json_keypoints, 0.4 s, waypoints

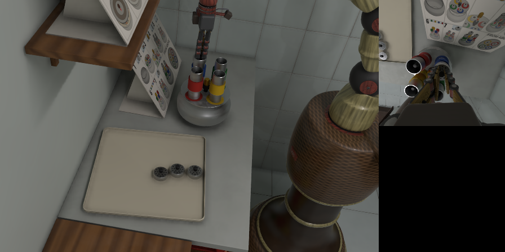R 559 -288 273, 1 0 -100, -5 -100 0, 13. Camera 883 1023 1168, -17 -70 -69, -98 15 9
{"arm": {"points": [558.0, -288.6, 393.3, 560.1, -272.1, 273.4, 558.4, -304.8, 273.3]}}

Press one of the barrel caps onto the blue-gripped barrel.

{"arm": {"points": [558.6, -288.0, 384.5, 559.7, -277.1, 264.6, 558.7, -297.1, 264.4]}}
